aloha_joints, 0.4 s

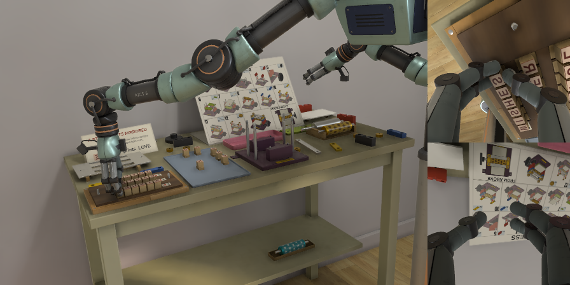R joints -25 2 140 0 -61 -87, 454 -242 205, 82 -1 -58, 2 100 1, 29, tips 0 -24 146, 12 22 147, -12 22 147. L joints 41 33 34 22 -83 105, 523 570 40, -6 1 -100, 67 -74 -5, 6, tips 0 13 145, 12 -6 144, -12 -14 146. Torso joints 837. Base. Camera -429 1104 479, 69 -65 -30, -70 -71 -7
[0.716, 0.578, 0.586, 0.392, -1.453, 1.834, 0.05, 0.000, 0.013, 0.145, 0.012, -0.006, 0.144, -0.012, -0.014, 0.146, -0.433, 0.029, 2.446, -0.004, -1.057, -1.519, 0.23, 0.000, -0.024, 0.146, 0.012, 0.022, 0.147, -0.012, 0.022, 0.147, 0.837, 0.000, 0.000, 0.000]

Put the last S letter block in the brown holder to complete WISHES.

[0.699, 0.587, 0.630, 0.403, -1.481, 1.845, 0.10, 0.000, 0.016, 0.145, 0.012, -0.011, 0.144, -0.012, -0.017, 0.147, -0.433, 0.029, 2.446, -0.004, -1.057, -1.518, 0.23, 0.000, -0.024, 0.146, 0.012, 0.022, 0.147, -0.012, 0.022, 0.147, 0.837, 0.000, 0.000, 0.000]
